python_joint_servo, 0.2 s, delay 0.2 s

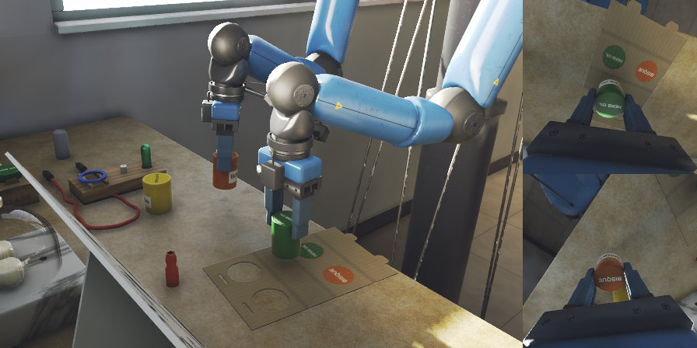R joints -14 9 107 0 -112 49, 482 -116 103, 6 2 -100, 57 82 5, 49. L joints -13 15 95 0 -110 20, 509 119 82, 0 0 -100, -12 99 0, 49. Torso joints 821. Base. Camera 961 671 499, -53 -74 -42, -82 58 2
right.servo_j([-0.241, 0.164, 1.862, 0.001, -1.959, 0.855])
right.gripper.move(0.049)
left.servo_j([-0.226, 0.258, 1.666, -0.001, -1.926, 0.341])
left.gripper.move(0.049)
torso.move(0.821)
base.move(0.000, 0.000, 0.000)

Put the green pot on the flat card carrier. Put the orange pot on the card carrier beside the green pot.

right.servo_j([-0.242, 0.168, 1.856, 0.000, -1.958, 0.856])
right.gripper.move(0.045)
left.servo_j([-0.260, 0.129, 1.798, 0.008, -1.932, 0.167])
left.gripper.move(0.045)
